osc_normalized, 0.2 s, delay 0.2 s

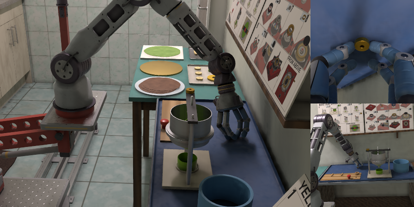R 941 -238 29, 23 -41 -88, 87 50 0, 22, tips 19 -19 147, 18 19 147, -18 19 146, -18 -18 146. Camera 694 -1388 675, -3 91 -42, 100 4 2

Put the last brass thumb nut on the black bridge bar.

[-0.049, -0.154, 0.111, 0.000, -0.018, 0.107, 0.93, 0.000, -0.022, 0.011, 0.000, 0.036, 0.013, 0.000, 0.036, 0.015, 0.000, -0.036, 0.014]
